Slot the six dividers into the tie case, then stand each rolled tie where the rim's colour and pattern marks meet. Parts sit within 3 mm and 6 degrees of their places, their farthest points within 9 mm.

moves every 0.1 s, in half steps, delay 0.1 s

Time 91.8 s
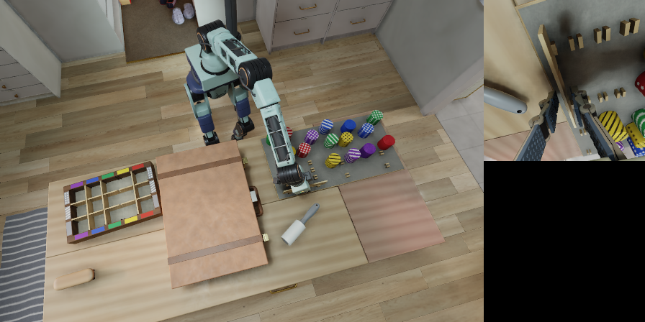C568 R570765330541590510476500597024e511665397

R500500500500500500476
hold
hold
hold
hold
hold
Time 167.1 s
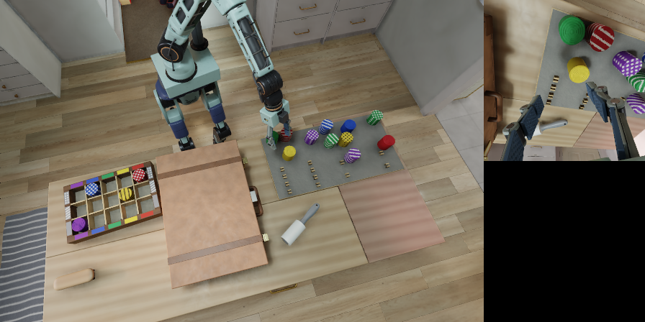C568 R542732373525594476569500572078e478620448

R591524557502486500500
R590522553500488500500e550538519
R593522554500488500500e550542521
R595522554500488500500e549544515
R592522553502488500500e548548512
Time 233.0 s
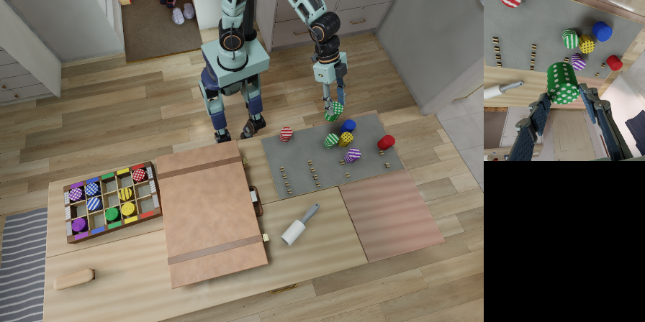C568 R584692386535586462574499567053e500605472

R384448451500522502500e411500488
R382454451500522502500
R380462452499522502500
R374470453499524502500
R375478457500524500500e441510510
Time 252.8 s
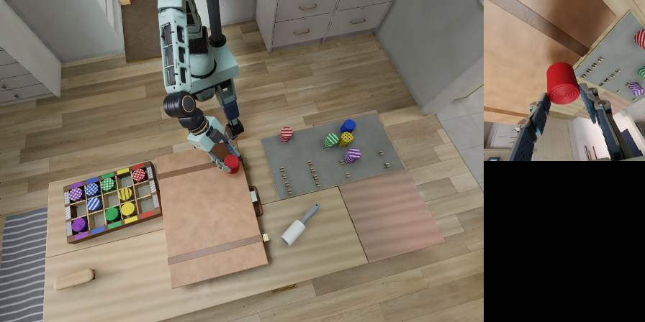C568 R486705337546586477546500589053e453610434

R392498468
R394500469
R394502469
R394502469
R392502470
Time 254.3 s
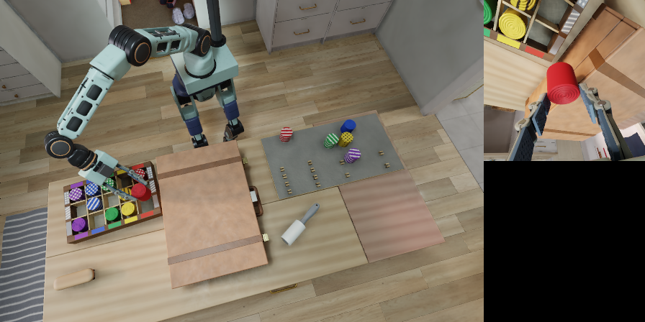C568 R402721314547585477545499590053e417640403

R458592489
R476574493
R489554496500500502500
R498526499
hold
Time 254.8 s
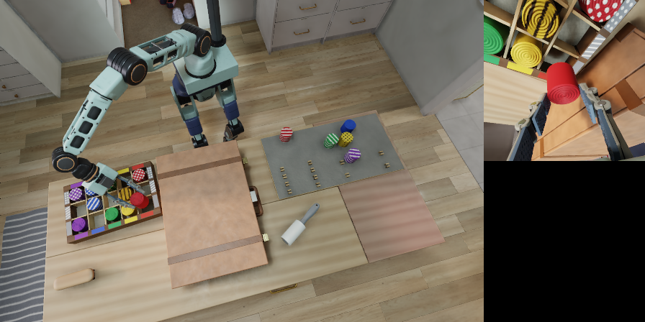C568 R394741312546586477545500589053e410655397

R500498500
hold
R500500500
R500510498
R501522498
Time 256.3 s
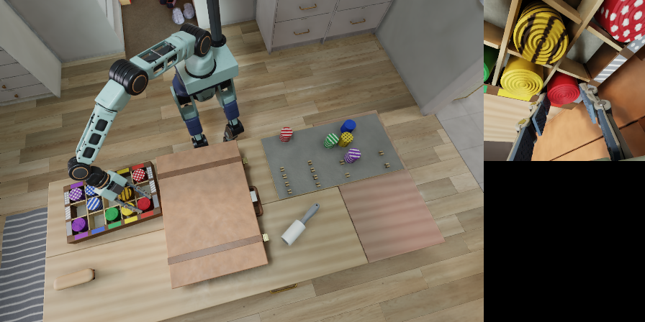C568 R394758311546586477545500589053e407664394

hold
R500502500500500500513
hold
R500502500
hold
R500488500
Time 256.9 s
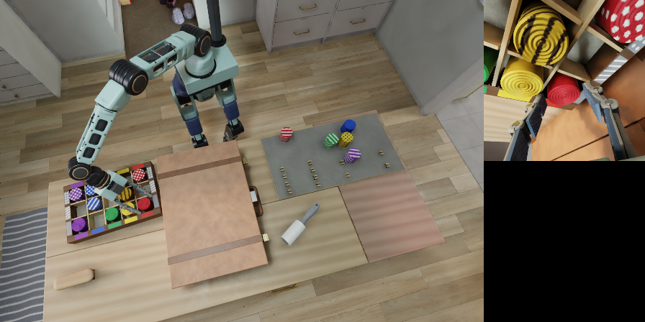C568 R394759311546586477545500589067e407664394

R500468500
R502440501500500500511
R505418503500502502500
R516404509503506503500
R531400518503506505500e547418524
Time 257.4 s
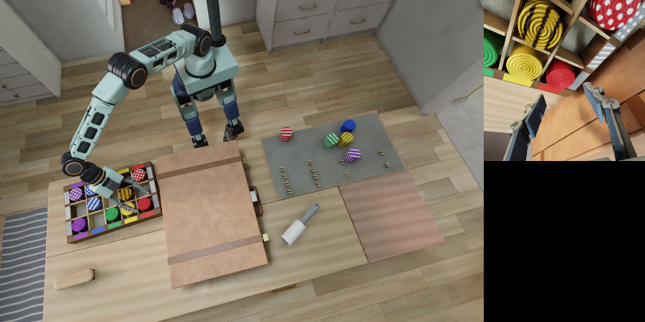C568 R395747311546586476545500589073e409657396

R545408526503506505500
R561416533503508505500
R573430541503508505500
R582446545505508505500
R591460547505508505500
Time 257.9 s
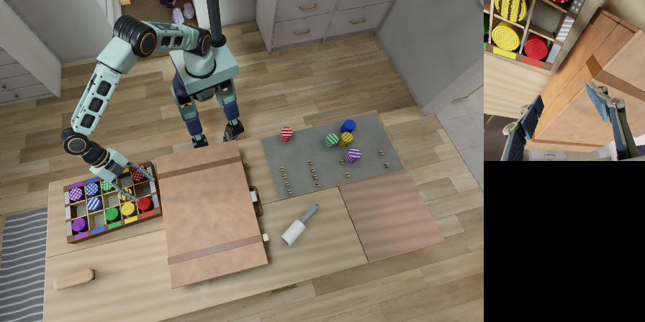C568 R409723319539589475552501585078e425632407

R595470546506508507500
R595478546506508507500
R597486547508510506500
R602494548508512506500
R601498546508512508500
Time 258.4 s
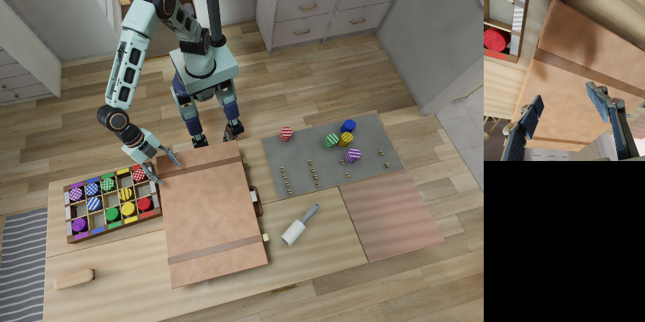C568 R435715331531592476560501580078e442616424

R599500545508512508500
R598502543508512506500
R599504545508514506500
R599504545510514508500
R599506545510514508500
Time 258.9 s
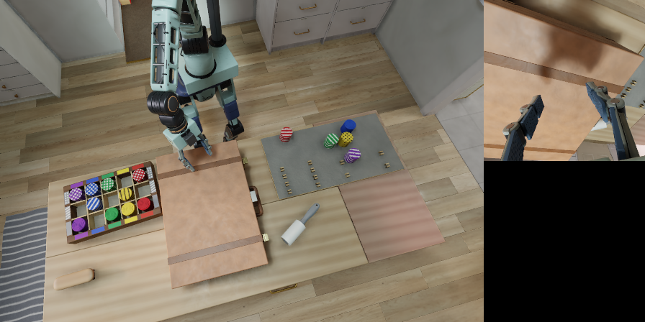C568 R463715344521595479570501572078e454609437

R599508545510514508500
R597510547510514506500
R598512551510514506500
R597516554510514506500
R595520554508514506500
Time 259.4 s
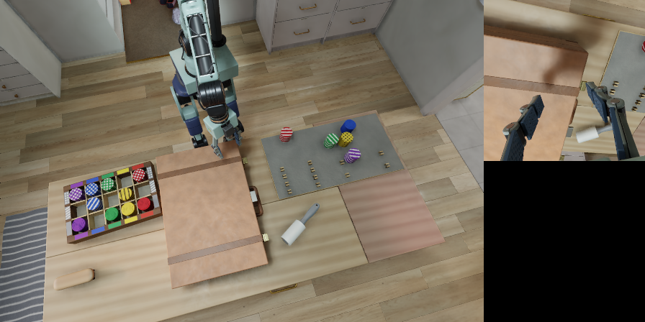C568 R490718356512598485579500562078e461608442

R593524554507512504500
R589530555509512504500
R587534556509512504500
R587538558507510503500
R585540558507508503500e552516496
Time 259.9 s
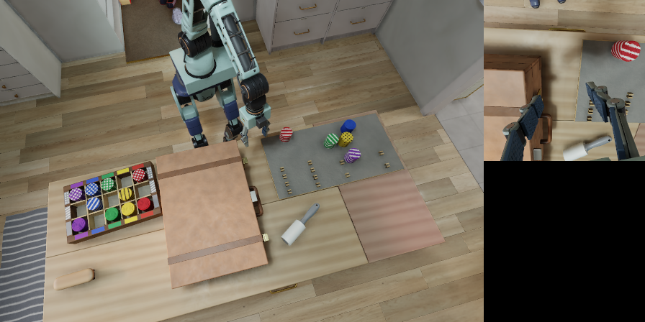C568 R516725371505600492586500552078e472610441

R583542557507508503500
R581546555505508503500
R579550556504508501500
R578550554504506501500
R576554552504506501500
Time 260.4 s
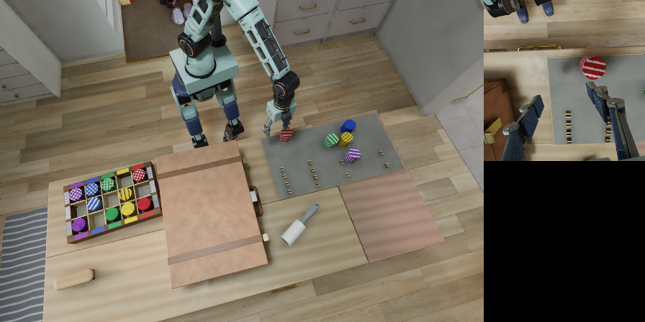C568 R540737387501600496589501545078e487616439

R561554541504506501500
R534546525
R515532511501502498500
R505514503
hold
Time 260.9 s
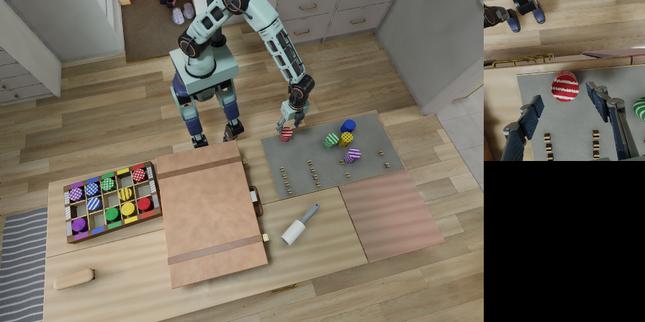C568 R553750396500600500591501541078e499624437

R500498500
hold
hold
R500512498
R501526498500500502500
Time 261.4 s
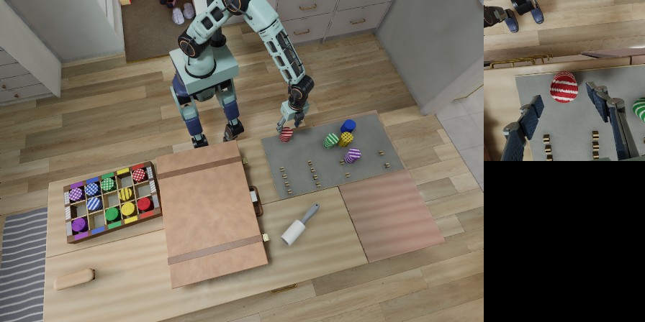C568 R553751396500600500591500541077e499624437

R501532498
R500530500
R498524500
R500518500
hold
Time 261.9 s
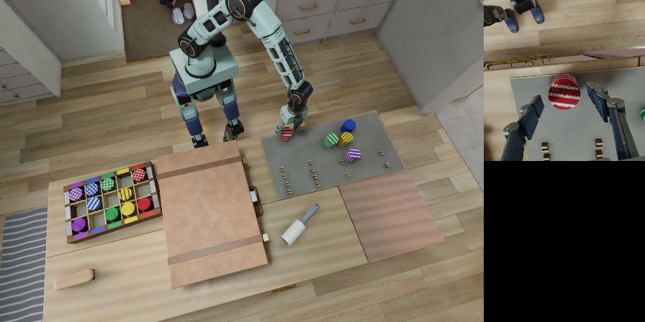C568 R553758396499600500591501541078e503628435

R500502500
hold
hold
R500500500500500500471
hold
hold
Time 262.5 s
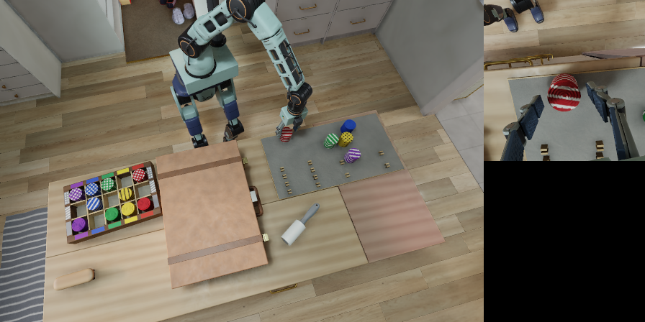C568 R553759396499600500591501541075e503628434

hold
hold
hold
R500488500
R500468500500500500494
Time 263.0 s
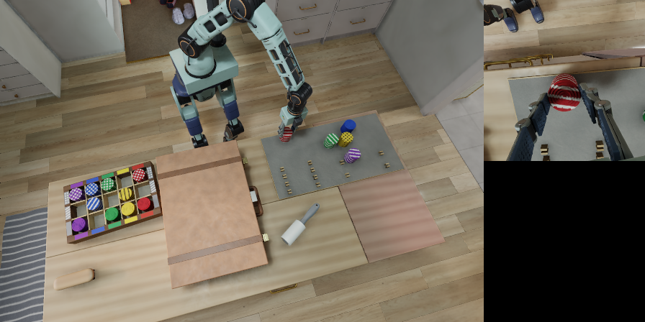C568 R553759396499600500591501541054e503628434

R500444500
R500422500
R488414494500502500500
R465418483502504500500
R443428474502506500500
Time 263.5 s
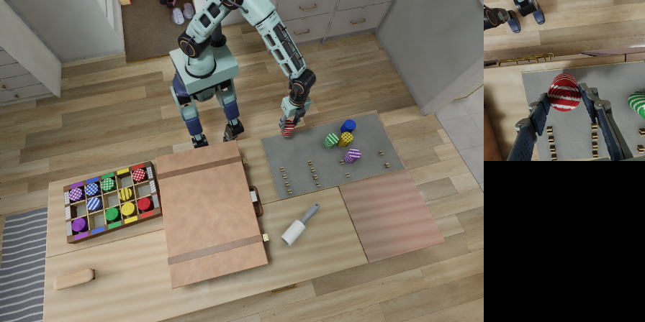C568 R551740395500600500592500540053e496621439

R427434468500508500500
R421438467500508502500
R416442464500510502500
R413448461500512502500
R412450459500512502500
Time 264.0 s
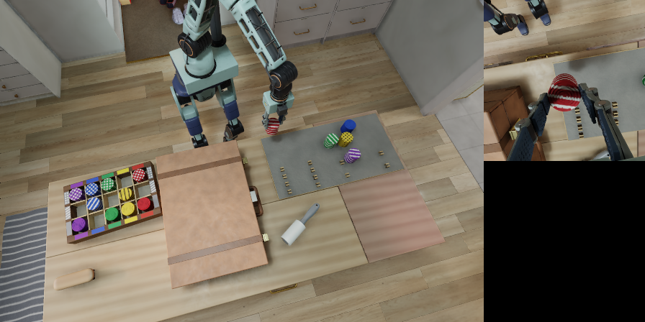C568 R530723386500600500595500532053e480612443

R410456459500512502500
R409462460500512502500
R404468459500514500500
R404474457500514500500
R404478459500514502500
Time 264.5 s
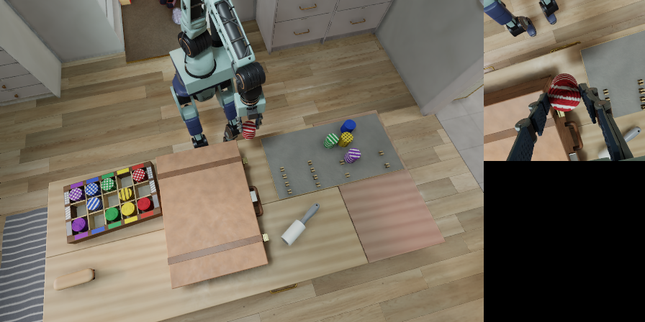C568 R504712375501600500598499520053e467608447

R404482457500516502500
R401486455500518502500
R401488455498518500500
R402488457498518500500
R402488457500518502500
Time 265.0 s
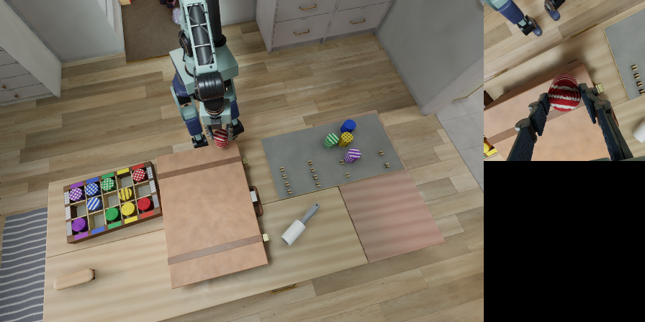C568 R477708363501600500600499504053e462607445

R401490455500518502500
R401494455498518500500
R402494457498518500500
R400492458500518502500
R404494457500518502500
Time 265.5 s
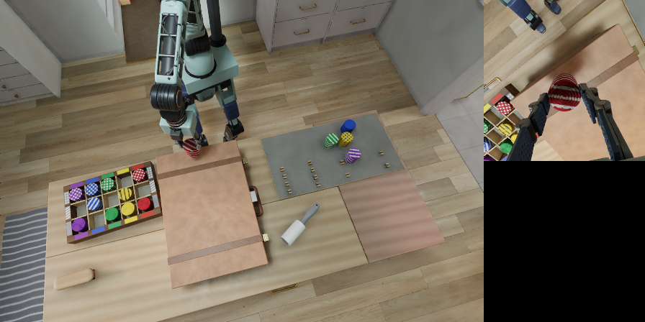C568 R449705352501600500599499487053e459610436

R401498455498516500500
R402504457498514500500
R399512456498516500500e484532440
R402522457499514502500e479536437
R408530458499512502500
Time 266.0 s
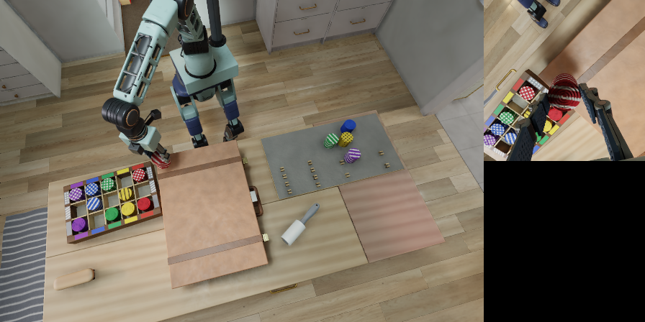C568 R422706340501600501596499472053e454617421

R408540458498512500500
R415552460498512500500
R424566464499510502500
R433576468499510502500
R444586472498508500500
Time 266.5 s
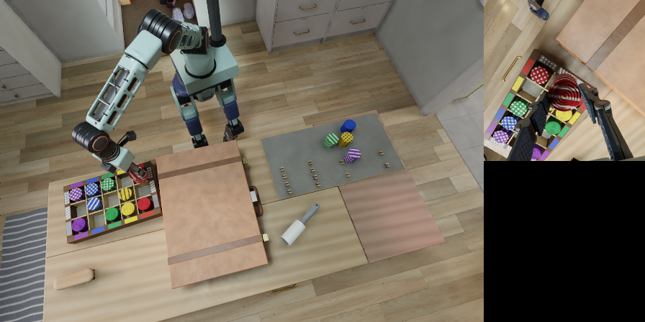C568 R398721330500600501592500462053e443630404

R460590478498508500500
R477584489498508500500
R491564496
R498540499
hold
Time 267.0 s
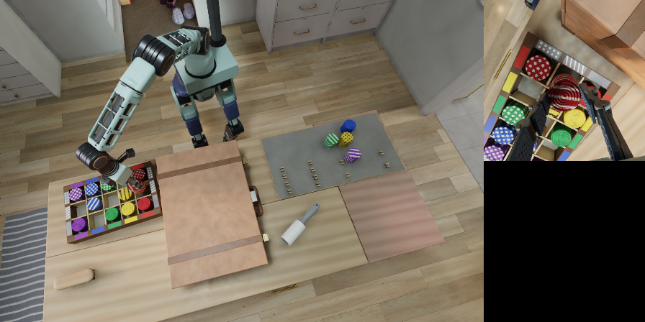C568 R390742326501600500590499456053e436642395

R502502500
hold
hold
R502508500
R502518500
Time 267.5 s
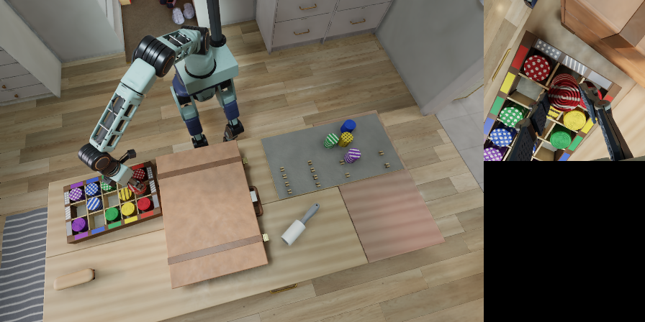C568 R390743326500600500590499457053e436643395

R502530500
R502538501500502500500
R500546502
R500546500
R500540498
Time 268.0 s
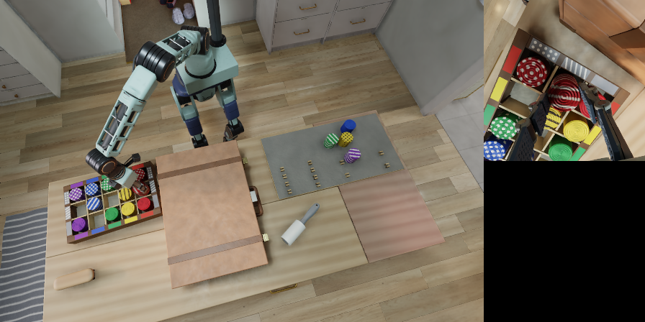C568 R390753326501600500590499456053e436646393

R500534500
R500522500
R500516502
hold
hold
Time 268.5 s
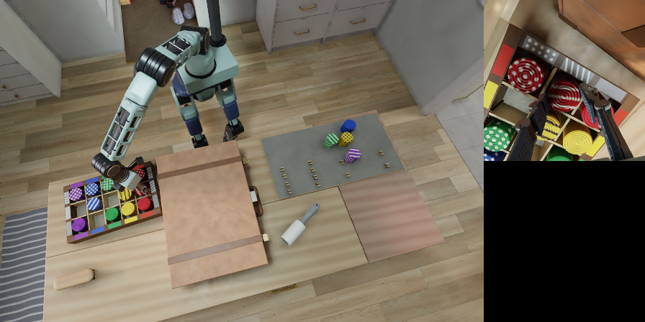C568 R391759326500600500590500456054e435649391

R500500500
hold
hold
hold
R500500500500500500513
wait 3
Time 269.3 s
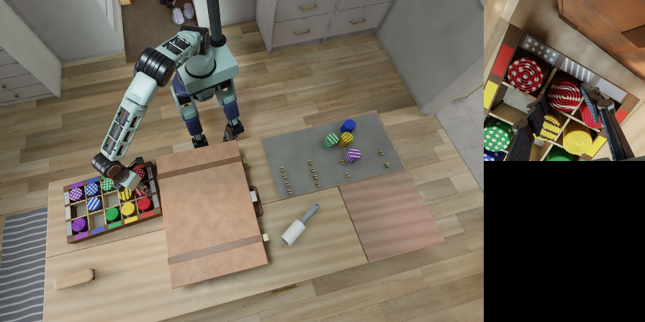C568 R391759326500600500590500456065e435649391

R500494500
R500476500
R500452502500498500511
R504426501500496500500
R511408504499496502500
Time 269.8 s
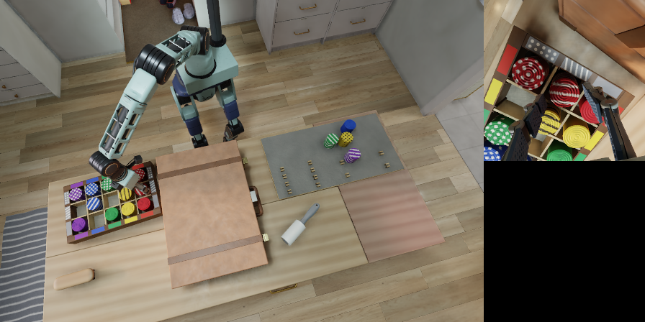C568 R391754326500600500590499456068e436646392

R524400507497494503500
R540402513496494501500
R555412518498494500500
R570424521498494500500
R586440525496492501500
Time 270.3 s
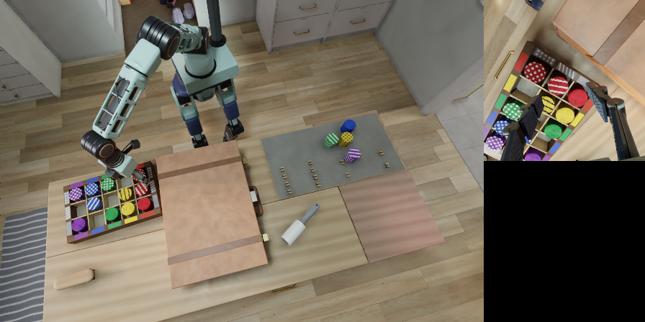C568 R399728329499600496592500461078e443631403

R593456528497492503500
R599470530498492500500
R601480530498492500500
R601486528496492501500
R605490529496490501500
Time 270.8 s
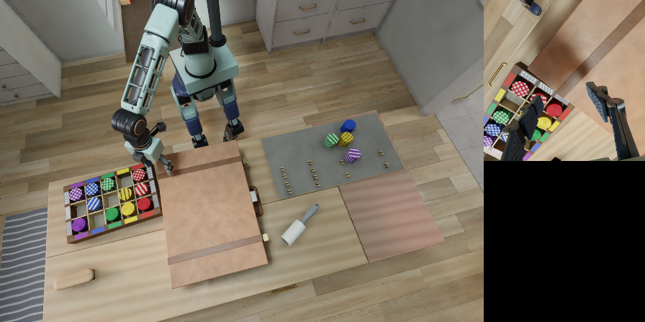C568 R425717336497600492595500468078e455617420

R605494529494490501500
R605496529494490501500
R603498529494490501500
R603502527494488499500
R603504527494488499500
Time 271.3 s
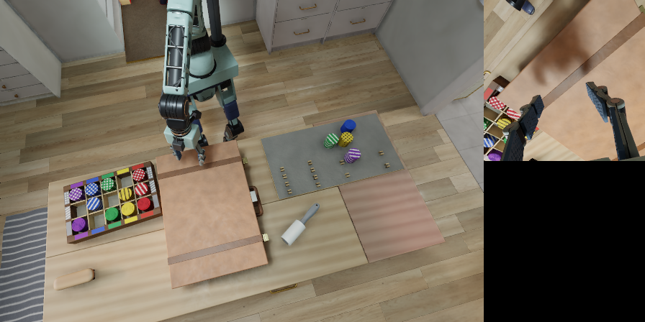C568 R454715344496599486597500477078e462611434

R603504529494488501500
R605506529494488501500
R605508529494486499500
R604508531492486500500
R602506532492488500500
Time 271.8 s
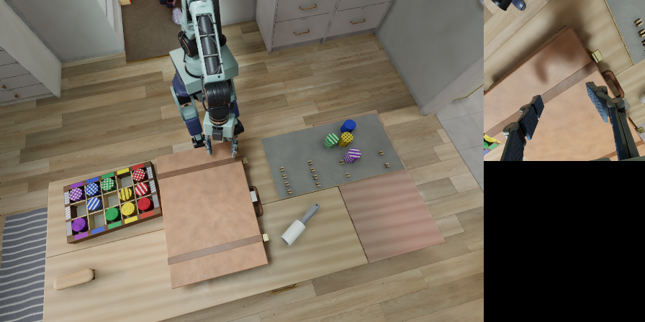C568 R484716351497598479599500489078e467609442

R602508534492486500500
R602510534492486500500
R603512536491486498500
R601512536493486497500e534506513
R599514537494486499500
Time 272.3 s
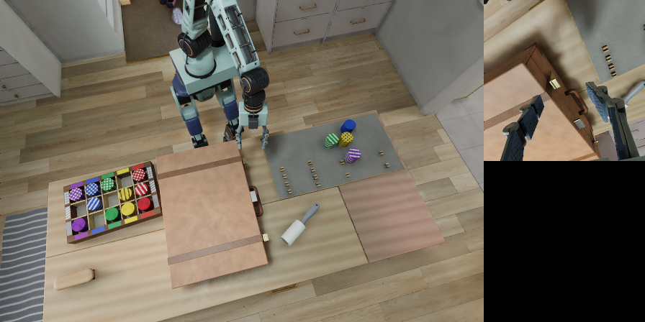C568 R512719360500596470600500502078e473609447

R599516539492486500500
R598520541491488498500
R596522543491488498500
R597524545493488497500
R594526544493488497500
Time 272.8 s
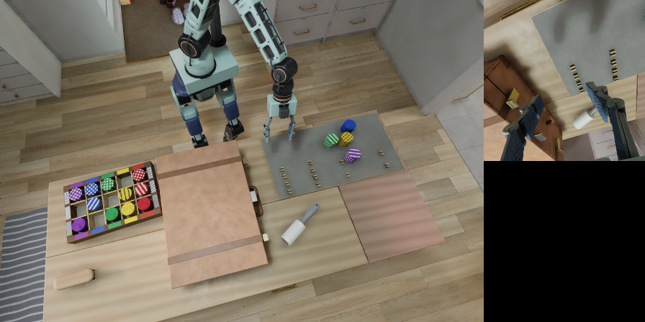C568 R540724371505593464599501514078e484612449

R594526544493488497500
R594526544493488497500
R596526543493490497500
R598524543495490497500
R596524543495490497500
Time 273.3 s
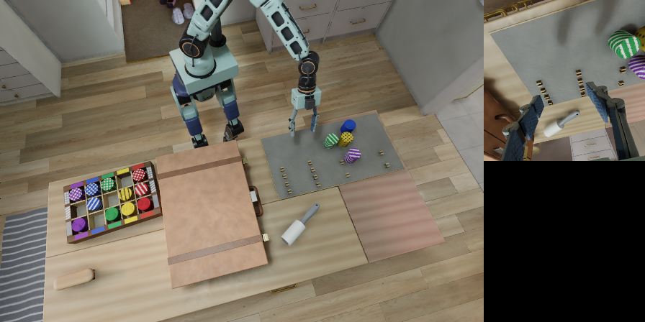C568 R567731383510591459597501524078e500619453

R596524543495490497500
R598522543495492497500
R599522539495492497500
R597522539495492497500
R598524541495492497500
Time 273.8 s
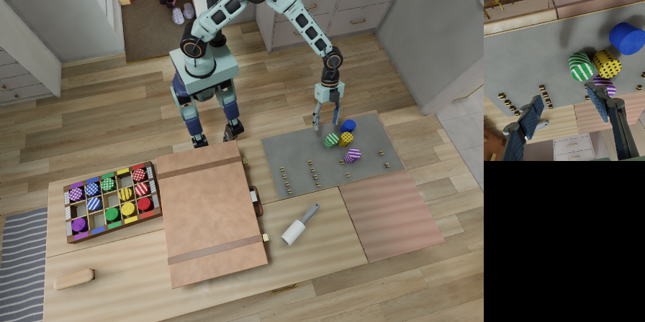C568 R594737394514589456595501532078e515631457

R598526541495492497500
R595526539495492497500
R593528538497494497500
R579530533497494497500
R556534522
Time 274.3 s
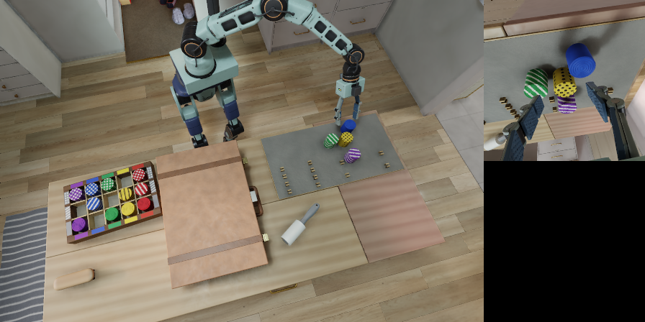C568 R621744405518587454593501538078e530651461

R531526511498496499500
R511512504
R502502501
hold
hold
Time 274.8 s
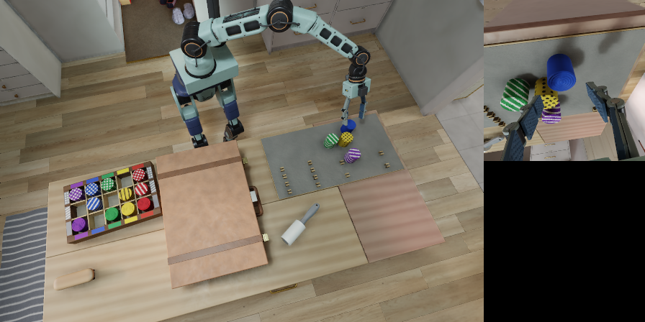C568 R629750408520586453592501540078e535661461

R500512498501500498500
R499522496
R499528496
R500530500
R500526500
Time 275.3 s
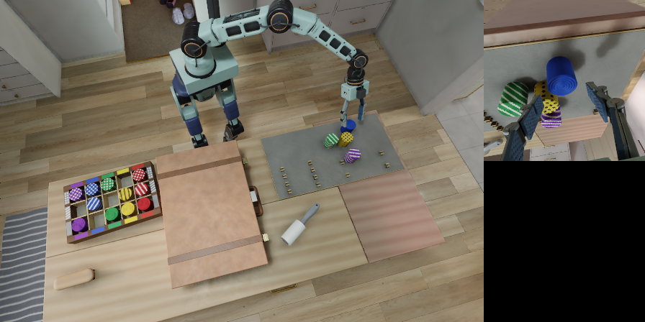C568 R629754408521586453592500540078e535662461

R500518500
R500508500
hold
hold
hold
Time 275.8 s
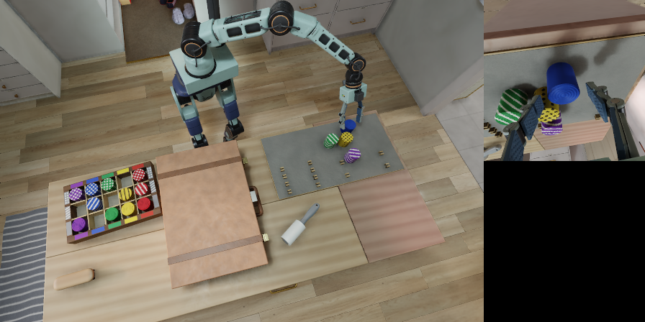C568 R629758408521586453592499540078e536664461

R500500500500498500471
hold
hold
hold
hold
hold
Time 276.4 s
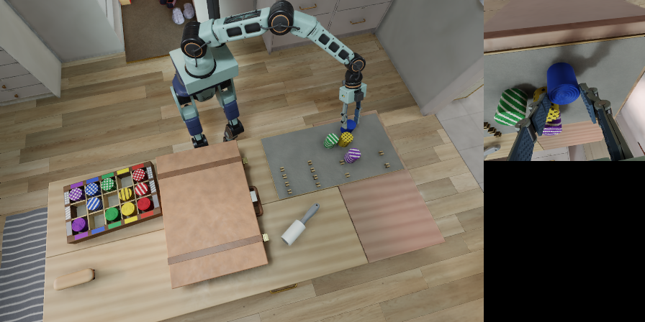C568 R629758408521586453591500541054e536664461

R500488500500500500494
R500468500
R500442500
R500424500
R488424494500502500500
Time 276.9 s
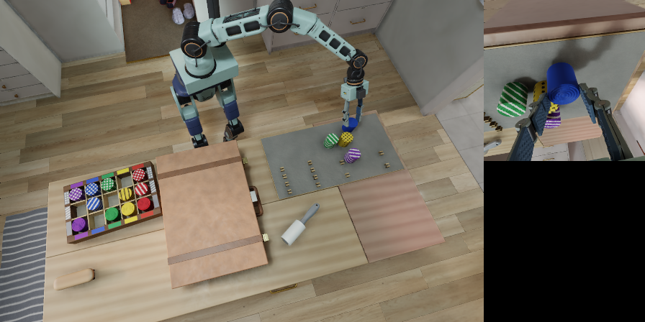C568 R629751408521586453591499541053e535660461

R463438484500504500500
R437454469500504500500
R419462459500504500500
R409468453500506502500
R405470452500508502500
